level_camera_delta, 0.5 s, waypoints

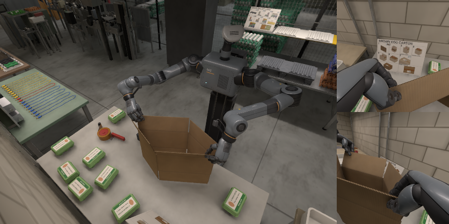R -188 752 755, 49 86 -15, -8 -13 -99, 0, tips 17 38 123, 24 52 125, 6 52 125, -13 52 122. L 169 760 477, -48 84 24, 8 -24 97, 0, tips 19 -28 123, 23 -43 122, 6 -43 122, -12 -44 119. Base. Camera 1154, -2 68 73, 100 4 0

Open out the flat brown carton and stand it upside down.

R509501464501483501500t504526489i499483492m500492496r500494497 L458499485501480500500t501477492i498520488m500503498r500500500 B500500500
